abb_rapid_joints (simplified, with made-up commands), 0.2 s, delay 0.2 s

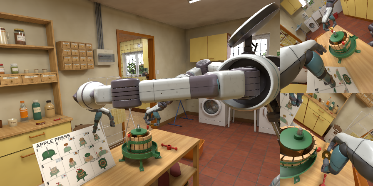R joints 119 17 -116 108 -132 64 -82, 683 121 210, 5 1 -100, 98 17 5, 20, tips 25 30 133, 25 85 135, 9 55 79. L joints 108 58 -95 64 130 -77 -83, 767 475 267, 0 -1 -100, -14 99 -1, 119, tips 21 14 152, 34 -130 153, 9 -130 154. Torso joints 503. Camera -216 1003 628, 75 -65 -14, -66 -75 -5
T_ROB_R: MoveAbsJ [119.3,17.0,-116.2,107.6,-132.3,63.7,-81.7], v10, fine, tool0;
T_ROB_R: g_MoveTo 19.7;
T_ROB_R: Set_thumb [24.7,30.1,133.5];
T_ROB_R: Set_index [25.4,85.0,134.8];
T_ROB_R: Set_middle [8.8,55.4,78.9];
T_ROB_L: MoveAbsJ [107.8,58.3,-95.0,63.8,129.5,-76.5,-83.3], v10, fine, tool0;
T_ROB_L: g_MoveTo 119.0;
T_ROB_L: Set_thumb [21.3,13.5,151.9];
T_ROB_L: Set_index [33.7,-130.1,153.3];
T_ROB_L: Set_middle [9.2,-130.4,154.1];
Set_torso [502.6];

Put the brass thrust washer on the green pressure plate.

T_ROB_R: MoveAbsJ [123.1,13.2,-113.2,102.9,-123.5,51.4,-101.7], v300, fine, tool0;
T_ROB_R: g_MoveTo 4.2;
T_ROB_R: Set_thumb [25.4,39.5,130.5];
T_ROB_R: Set_index [27.5,75.1,131.5];
T_ROB_R: Set_middle [8.8,55.5,78.9];
T_ROB_L: MoveAbsJ [107.7,58.3,-95.1,63.7,129.5,-76.5,-83.4], v10, fine, tool0;
T_ROB_L: Set_thumb [21.3,13.6,152.2];
T_ROB_L: Set_index [33.8,-130.2,153.3];
T_ROB_L: Set_middle [9.3,-130.5,154.1];
